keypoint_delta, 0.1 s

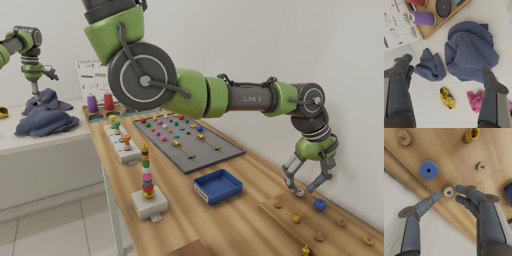R 286 377 491, -9 100 0, -100 -9 3, 26, tips 0 -22 146, 12 22 146, -12 21 147. L -645 270 1029, -5 83 56, -10 55 -83, 126, tips 0 75 145, 12 -74 147, -12 -74 147. Base. Camera 419, 0 40 92, 100 -1 0

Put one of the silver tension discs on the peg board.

R486483508507500499491499498t500496500i500503500m500505500 L500500500500500500500500500 B500500500
